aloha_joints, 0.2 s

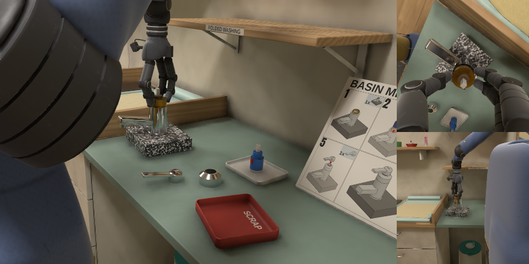R joints 138 -15 -128 97 -32 40 -172, 627 291 155, -1 0 -100, 94 34 0, 47, tips 0 -36 177, 15 34 178, -15 35 178. Torso joints 642. Camera -50 -581 439, 66 67 -34, 72 -69 3
[2.402, -0.265, -2.230, 1.697, -0.565, 0.690, -3.007, 0.31, 0.000, -0.036, 0.177, 0.015, 0.034, 0.178, -0.015, 0.035, 0.178, 0.642]

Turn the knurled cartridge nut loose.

[2.401, -0.265, -2.230, 1.697, -0.566, 0.690, -3.005, 0.36, 0.000, -0.039, 0.177, 0.015, 0.038, 0.178, -0.015, 0.037, 0.178, 0.642]
